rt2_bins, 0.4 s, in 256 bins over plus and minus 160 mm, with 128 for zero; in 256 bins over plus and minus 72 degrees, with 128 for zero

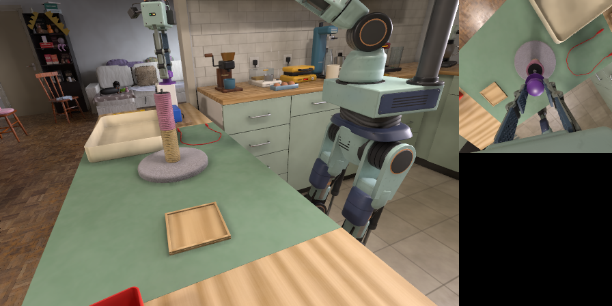R 663 -100 345, 1 -1 -100, -24 -97 1, 40. Base. Camera 627 731 409, -17 -90 -41, -98 21 -5

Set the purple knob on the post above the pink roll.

0 144 120 121 128 129 128 204 128 128 128
